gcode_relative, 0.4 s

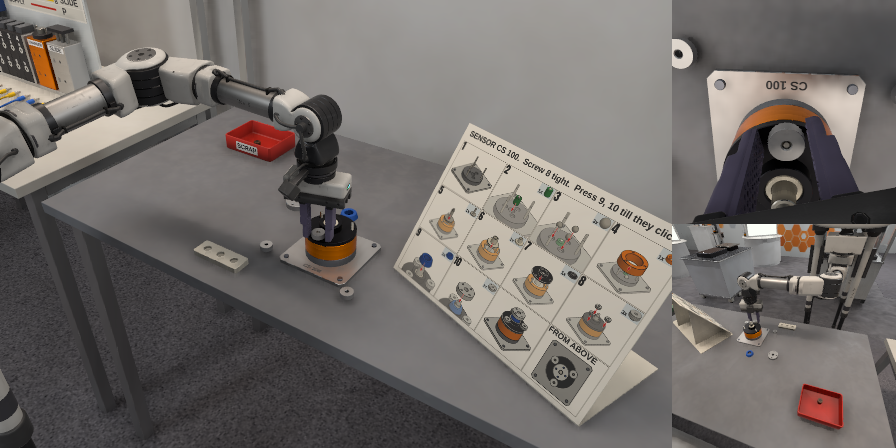R 628 -405 82, 0 0 -100, -27 96 0, 32. Base. Camera -76 -909 693, 69 46 -57, 55 -83 0

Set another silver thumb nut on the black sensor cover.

G91 G1 X-4.4 Y-7.7 Z19.5 A0.0 B0.1 C-1.0 S32.4
